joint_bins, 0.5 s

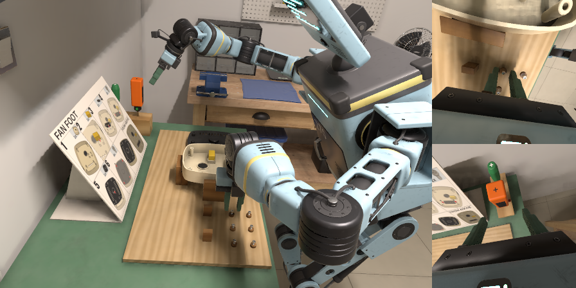R joints 120 49 -73 85 -111 83 39, 674 -345 1035, 52 -4 -85, -8 -100 0, 76. L joints 112 47 -92 123 -96 82 -17, 415 163 848, -1 -9 -100, -100 6 1, 24. Torso joints 379. Base. Camera 572 849 1450, -11 -86 -50, -99 8 9

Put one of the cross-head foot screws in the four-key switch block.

128 128 128 128 128 128 128 177 124 126 125 126 123 127 127 55 128 128 128 128
